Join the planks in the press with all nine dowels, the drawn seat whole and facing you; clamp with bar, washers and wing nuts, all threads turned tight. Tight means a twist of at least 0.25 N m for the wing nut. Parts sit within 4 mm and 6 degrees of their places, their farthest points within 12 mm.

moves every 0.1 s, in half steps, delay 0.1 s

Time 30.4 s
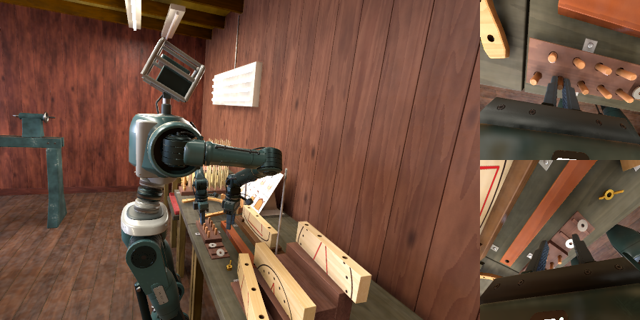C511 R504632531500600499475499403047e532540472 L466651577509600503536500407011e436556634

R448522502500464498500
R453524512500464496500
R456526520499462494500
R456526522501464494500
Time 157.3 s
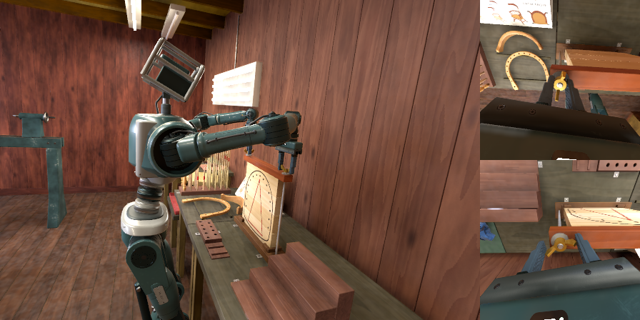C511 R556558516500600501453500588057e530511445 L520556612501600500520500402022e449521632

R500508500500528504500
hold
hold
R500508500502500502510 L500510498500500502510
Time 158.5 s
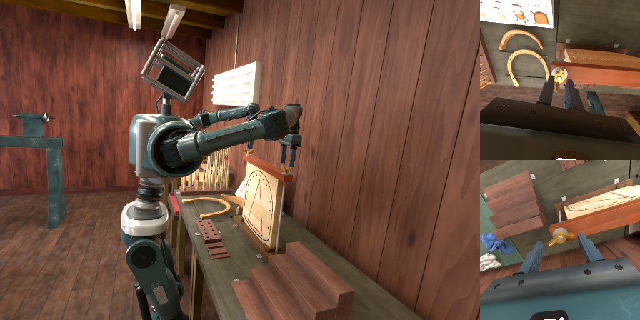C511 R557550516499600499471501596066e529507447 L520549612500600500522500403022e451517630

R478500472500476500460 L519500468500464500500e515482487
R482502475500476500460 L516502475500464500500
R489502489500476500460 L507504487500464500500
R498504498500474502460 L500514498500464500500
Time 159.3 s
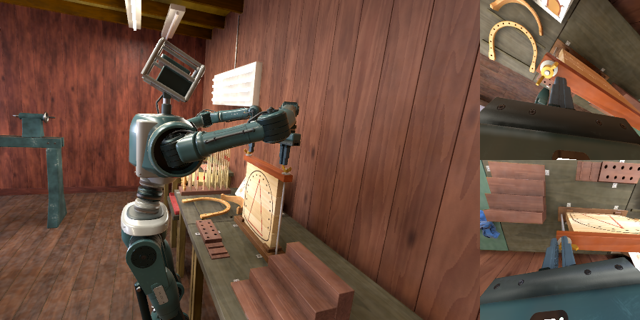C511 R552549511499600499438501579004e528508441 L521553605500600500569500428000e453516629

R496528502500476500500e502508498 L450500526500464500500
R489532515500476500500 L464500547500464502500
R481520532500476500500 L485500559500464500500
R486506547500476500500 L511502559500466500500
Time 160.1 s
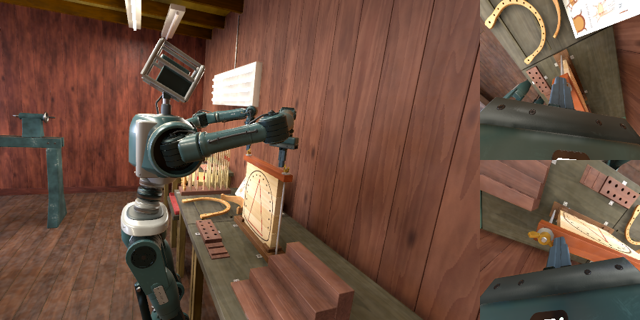C511 R554554523499600498415500552000e530510452 L520553620500600500596500473000e447518632

R563502483502476500500 L546502454502464500500e544482472
R547502460502476500500 L523500442500466500500e523492484
R527500441500476498500 L497500438500464498500e506496496
R499500438500476498500 L471500444500464498500
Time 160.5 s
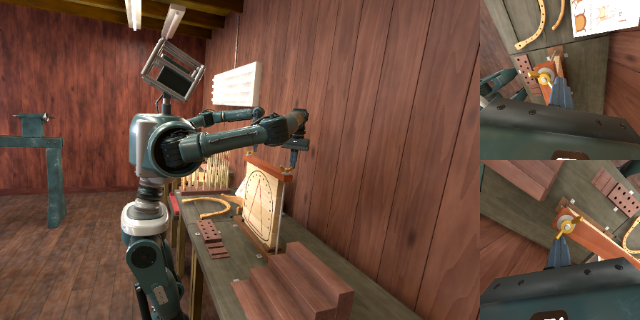C511 R564555519499600499407499536000e531512454 L527553611500600500600500499000e456515627

R471498442500476500500 L449498462500464500500
R450498458500476500500 L437498487500464500500
R438498483500476500500 L437498513500464500500
R439500513500476500500 L451500538498464500500
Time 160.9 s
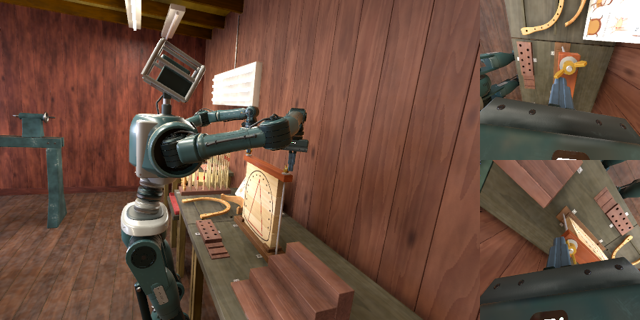C511 R558555508500600499402500519000e530513441 L517553605500600501597499525000e449515630

R449500536498474502500 L473500557498464500500
R469500555498474502500 L499502564500464502500
R493500563500476500500 L525502560500464502500
R521502558502476500500e505494558 L546504540500466500500
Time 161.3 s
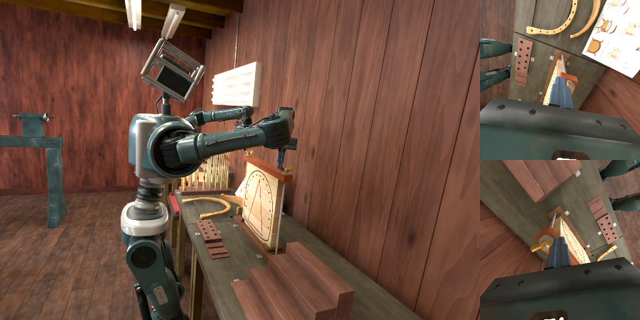C511 R549554516500600498400500500000e530512444 L513553616500600500587500550000e442517634

R546502544502476502500 L560502519502466500500
R560502523500476500500 L561502491502464500500
R566504494500476500500 L555502465502464500500
R556502469500476498500 L534502447500464498500
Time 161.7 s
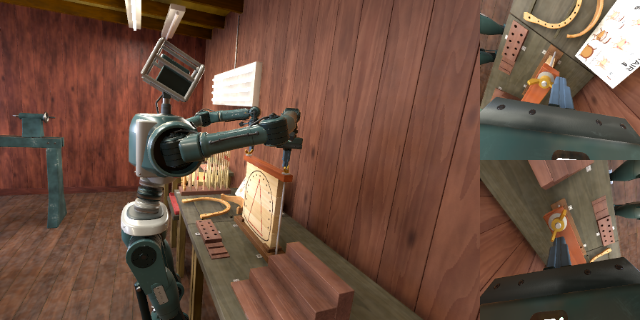C511 R558555524499600498402499483000e531512455 L524554618500600500571500570000e451515630

R536500449500476498500 L509500437500464498500
R511500439500476498500 L481498439500466500500e492488501
R485500437500476500500 L458498451500464500500
R462500449500476500500 L442498475500464500500
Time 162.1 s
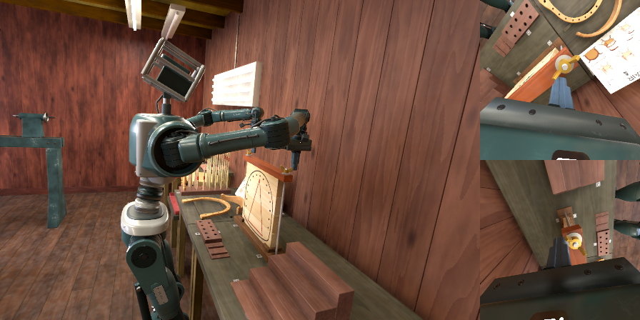C511 R564555513500600498406499465000e531513450 L525554606500600500551500586000e455514627

R441498473500476500500 L438500503500464500500
R436498499500476500500 L444500531500464500500
R442498527500476500500 L460500552500464500500
R460500548500476502500 L487500561500464500500
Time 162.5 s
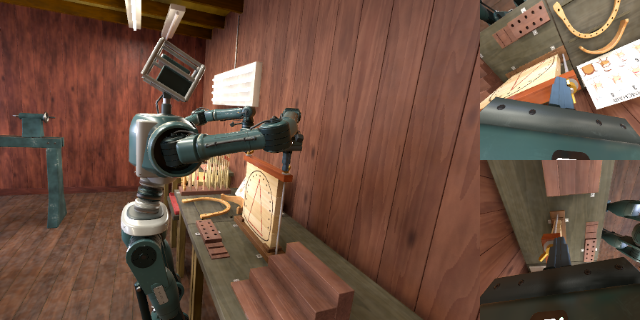C511 R553555509500600499414500449000e530514439 L513554608501600501526499596000e445514632

R483502562500474502500 L513502563500464502500
R509502563500474502500 L536502551500464502500
R535502555500476500500 L555502529500464500500
R553502532500476500500 L562502503502464500500
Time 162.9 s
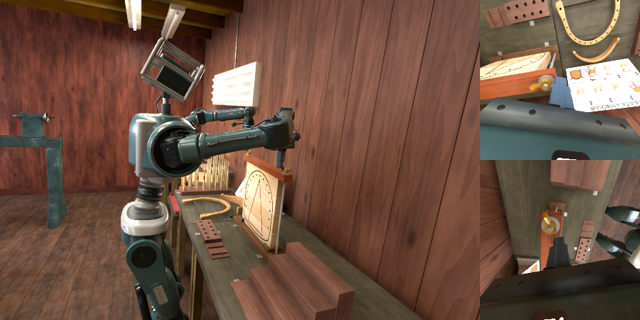C511 R551555521499600498424498435000e531514449 L517554619500600500500500600000e443515633

R565502507500476500500 L560502477502464500500
R560502479500476500500 L544502454500464498500
R546502456502476498500 L521500440500464498500e525484482
R523500442502476498500 L493500438500466498500
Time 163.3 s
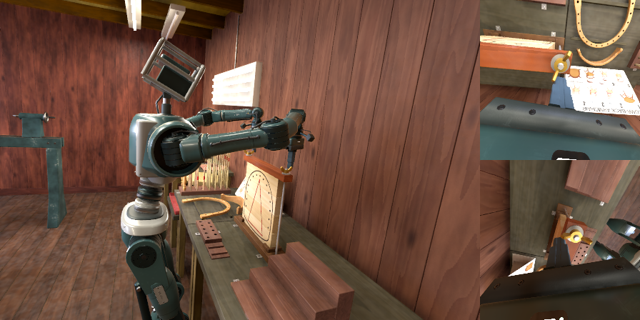C511 R563555521499600498437498422000e532515456 L527554614500600500473500596000e454514628

R497500436500476500500e495498438 L467498445500466500500
R471500444498476500500 L449498464500464500500
R449498462500476500500 L439498491500464500500
R439498487500476500500 L441500517500464500500
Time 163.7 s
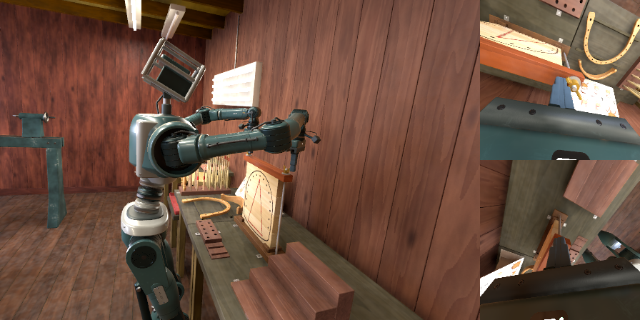C511 R561556510500600499452499412000e531515444 L520554604500600500450500586000e451511628

R439498513500476500500 L451500542500464500500
R451500538498476500500 L473502559500464502500
R469500557498476502500 L499502564500464502500
R497502562500476502500 L527502556500464500500
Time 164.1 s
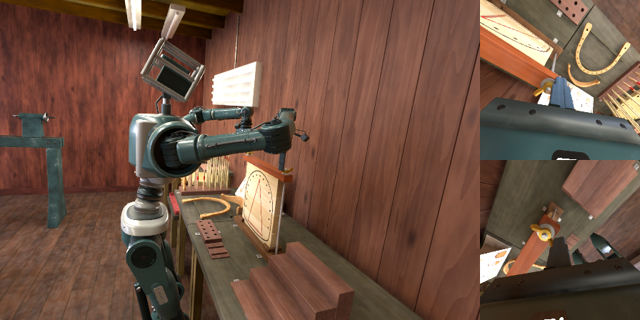C511 R550555513500600498468499405000e531515441 L512554613500600500429500570000e441513633

R525502560500474502500 L550502540500464500500
R546502544500474500500 L562502517500464500500
R560502521502476500500 L561502489500466500500
R563502491502478500500 L549502464502466500500
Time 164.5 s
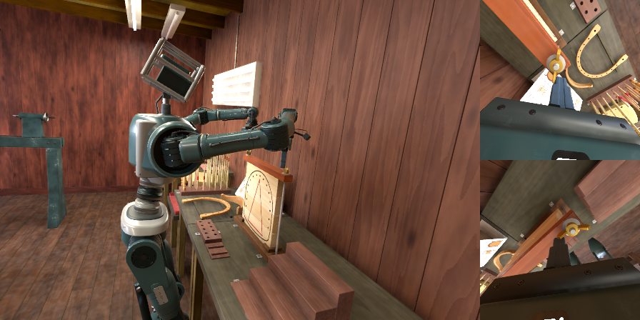C511 R555555524499600498487498401000e532515454 L522554620500600499413500549000e447513631

R555502465502476498500 L533500443502464500500
R536500447500476498500 L509500437500464498500
R508500435500476498500 L481500437500464498500e488486501
R481498439500476498500 L470494450498466498500
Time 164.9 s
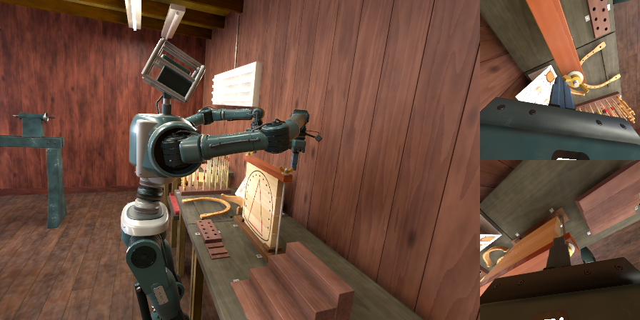C511 R565556517499600499504499400000e532517452 L526555611500600501403500524000e454511626

R459500445500476500500 L477484464498466500500
R443498465500476500500 L482472477496466502534
R431498488500476500500e496496480 L479460488494466503500
R436490503498474502500e498488500 L472454498494468501500
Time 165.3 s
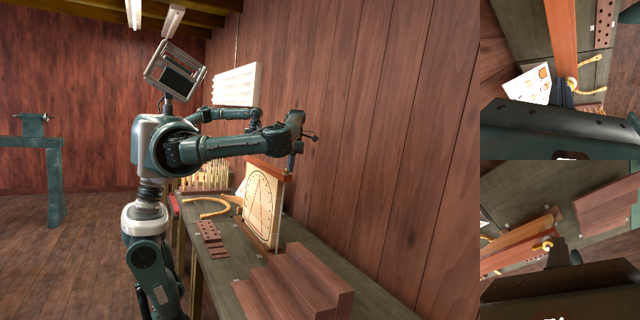C511 R559556510501600500521500402000e531518441 L525554610501600502400501498004e451509627

R450480502496472504500 L459454512496466500500
R460470507498470504534 L453462516496474502500
R471458517500472504500 L449464512499488506500
R478488496502506496500 L478488496502502498500 B500500500
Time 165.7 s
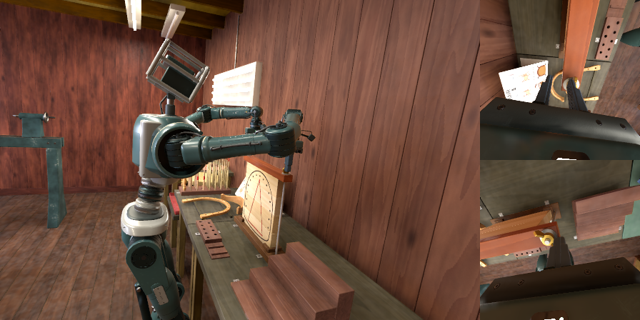C511 R557556510500600498537498407000e531516441 L527553611505600500403505477029e449509628

R474492500 L478488498500504500500
L474490496499502506496
R473496514503498506500
hold
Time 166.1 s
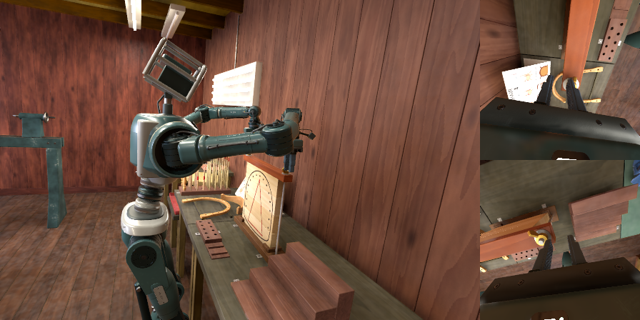C511 R558555507504600497531496405031e531516439 L527553610509600501403509477026e448509629

R466494525504496506469
R443486539505490512500
R431476544505482514512
R443464539505476512500 L478490500
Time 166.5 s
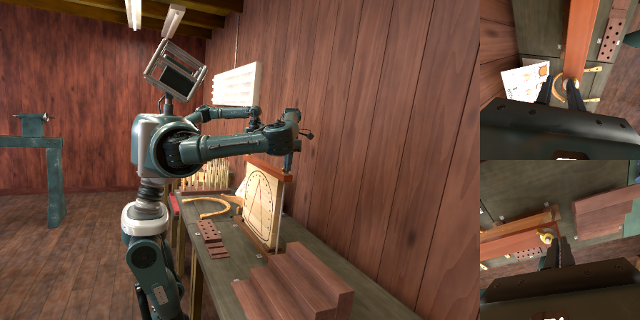C511 R556555511502600498534497406000e531516441 L527553611507600500403507477027e449509629

R465456539505472510500
R478456550507470507500
R483456562510472505500
R487492509500502498496 L487498507498500498500 B500500500
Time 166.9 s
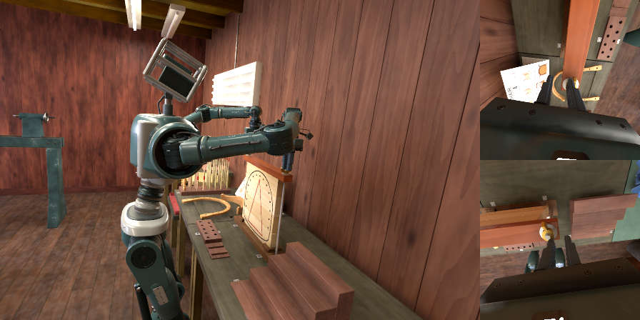C511 R556554510499600493549494413023e531516445 L527552610507600503403507477026e449509628

hold
hold
hold
hold
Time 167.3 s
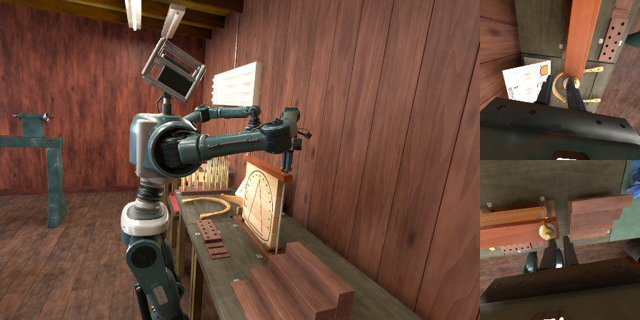C511 R555554510501600491547492412014e531515445 L527552611509600502403509477026e449509629

R491488509504500502486 L488494505500502504494
R493480507e496486498 L491486507500500504500
R496474500504492502500e492472495 L496476504498492504500
R502474500504484502534 L500476500499482506514
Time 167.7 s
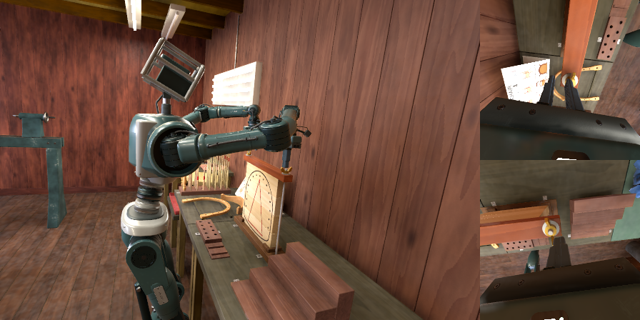C511 R554551511500600493547494412000e531514445 L525550612508600501403508476020e449509628

R505482510506476503500 L490484501499472508500
R502494524508470503500 L474494504499468510500
R503502534508468501500 L462502507499466510500
R505504534506470501500 L462504507499468508500
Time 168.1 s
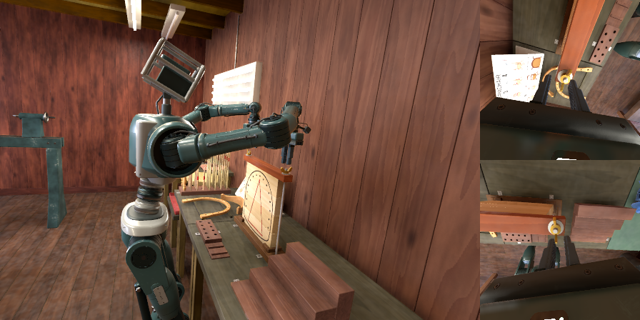C511 R555549513499600498561499421017e531512446 L523548612502600501409503459034e450507627

R504504522504480502500 L474504504498478504500
hold
hold
hold
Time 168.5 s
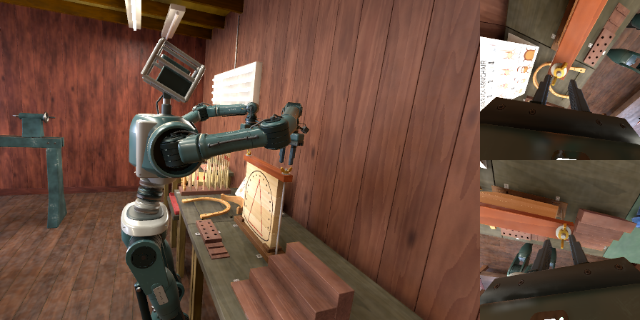C511 R556549518498600500572502430034e531513449 L518548613499600500416499445034e447507629

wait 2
R498498500
hold
R498498500
hold
